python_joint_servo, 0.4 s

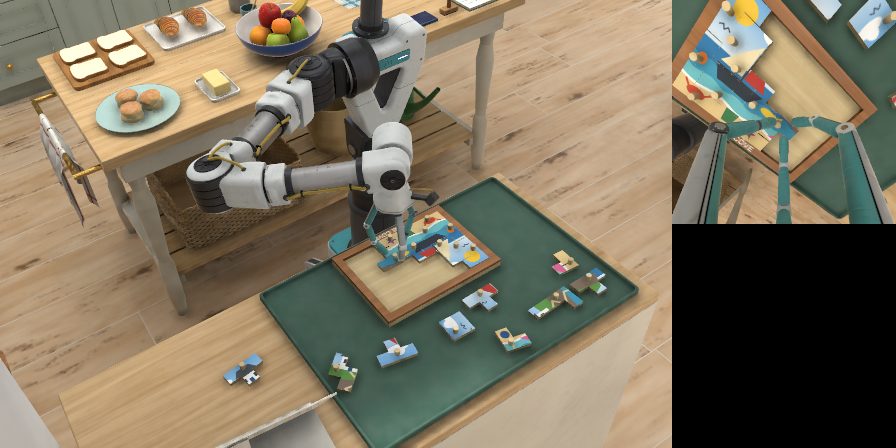R joints 96 65 -80 120 -87 98 -47, 428 -234 62, 0 0 -100, 21 -98 0, 27, tips 0 -20 200, 17 10 199, -17 10 200. Torso joints 248. Base. Camera 1322 -860 1193, -64 35 -69, 53 84 -7
arm.servo_j([1.679, 1.136, -1.398, 2.095, -1.512, 1.707, -0.823])
arm.gripper.move(0.027)
arm.move_thumb(0.000, -0.020, 0.200)
arm.move_index(0.017, 0.010, 0.199)
arm.move_middle(-0.017, 0.010, 0.200)
torso.move(0.248)
base.move(0.000, 0.000, 0.000)

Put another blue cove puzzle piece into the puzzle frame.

arm.servo_j([1.685, 1.115, -1.379, 1.771, -1.546, 1.742, -1.054])
arm.gripper.move(0.026)
arm.move_index(0.017, 0.009, 0.199)
